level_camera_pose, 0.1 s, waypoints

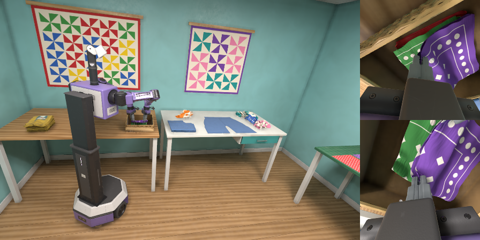R -323 790 1774, -15 99 -3, -75 -9 65, 3. L -448 791 1751, 14 99 4, 45 -10 89, 4. Base. Camera 881, 4 39 92, 100 -9 0
R419697694485599497425491565003 L388698688514599504545490589004 B500500500

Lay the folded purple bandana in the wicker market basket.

R421704687487599500421490560000 L389704681511599506550489586006
